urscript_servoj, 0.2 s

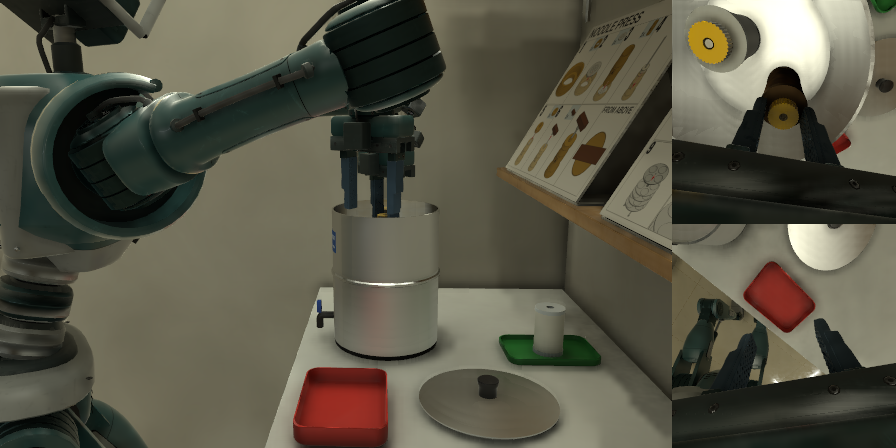R joints 121 56 -102 117 -68 94 -140, 377 -222 315, 0 0 -100, 35 -94 -1, 63. L joints 100 -4 -93 57 100 -92 -120, 518 -63 256, 1 0 -100, -2 -100 0, 37. Torso joints 383. Base. Camera -77 -875 448, 51 84 -20, 85 -52 -2
servoj([2.1104, 0.9721, -1.7794, 2.0505, -1.1903, 1.6451, -2.4360]) # right
rq_move(109) # right
servoj([1.7410, -0.0656, -1.6243, 0.9988, 1.7429, -1.6082, -2.0937]) # left
rq_move(170) # left
set_torso([0.383])
set_base([0.000, 0.000, 0.0000])

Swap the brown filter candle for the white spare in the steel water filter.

servoj([1.7178, -0.0702, -1.5834, 0.9922, 1.6982, -1.6367, -2.6151]) # left
set_base([0.000, 0.000, -0.0001])
